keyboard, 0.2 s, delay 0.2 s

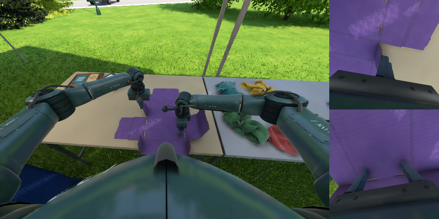R 83 536 340, 0 100 0, 1 0 100, 88. L -135 483 448, -1 100 0, -100 -1 2, 0. Base. Head 1 49. Camera 551, 0 75 66, 100 0 0

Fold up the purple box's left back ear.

L> d21 f16
